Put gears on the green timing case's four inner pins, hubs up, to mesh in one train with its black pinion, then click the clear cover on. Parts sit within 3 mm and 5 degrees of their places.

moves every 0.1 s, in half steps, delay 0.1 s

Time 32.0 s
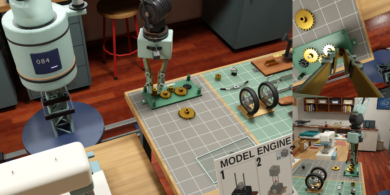C542 R508713506500600500401500512017e468521533

hold
R500508500501510503500
R500510500501518503500
R500510500500520500500
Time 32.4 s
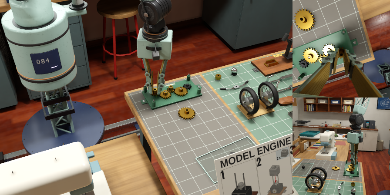C542 R508713506500600500401500516016e468521533

R500508500502518501500
R500498500500512500500
hold
hold
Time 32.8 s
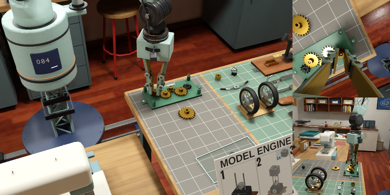C542 R508714506500600500404500527016e468522532

hold
R500500500500500500510
R500500500500500500508
hold
hold
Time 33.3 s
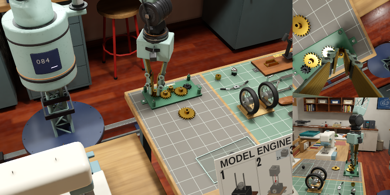C542 R508715506500600500404500527022e468522532

R500484500
R501454498
R516444479500498500526
R543462444
